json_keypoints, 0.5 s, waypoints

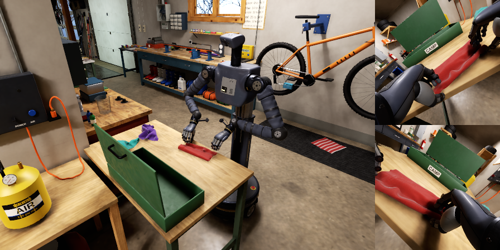R 398 -112 30, 33 21 -92, 89 26 38, 30, tips 15 24 124, 21 70 125, 4 69 125, -13 70 122, -28 70 110. L 327 78 35, 31 -11 -95, -95 0 -31, 27, tips 15 -26 125, 21 -68 125, 4 -68 125, -12 -67 121, -28 -69 110. Base. Camera 1371 953 926, -59 -66 -46, -74 68 -2
{"right": {"points": [357.9, -136.6, 140.8, 375.4, -118.4, 20.8, 419.8, -105.5, 39.7], "thumb": [14.8, 24.4, 124.2], "index": [20.9, 69.6, 125.5], "middle": [3.7, 69.0, 125.4], "ring": [-12.5, 70.0, 121.7], "little": [-28.0, 70.5, 109.6]}, "left": {"points": [290.5, 91.0, 148.5, 305.0, 78.3, 27.8, 349.3, 78.2, 42.2], "thumb": [14.8, -26.1, 124.8], "index": [21.1, -67.9, 125.3], "middle": [4.0, -67.6, 125.2], "ring": [-12.4, -67.1, 121.3], "little": [-27.8, -68.9, 109.6]}, "base": [0.0, 0.0, 0.000]}

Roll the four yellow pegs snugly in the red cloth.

{"right": {"points": [357.2, -135.9, 145.3, 373.0, -117.9, 24.9, 419.4, -104.5, 44.2], "thumb": [15.2, 22.9, 124.5], "index": [20.9, 70.2, 125.6], "middle": [3.7, 71.0, 125.4], "ring": [-12.6, 71.1, 121.7], "little": [-27.8, 73.3, 109.6]}, "left": {"points": [290.6, 90.6, 155.3, 302.5, 78.0, 34.1, 349.3, 77.8, 48.6], "thumb": [15.0, -24.4, 124.2], "index": [21.1, -69.1, 125.3], "middle": [4.0, -69.9, 125.2], "ring": [-12.6, -69.5, 121.2], "little": [-27.5, -71.8, 109.5]}}
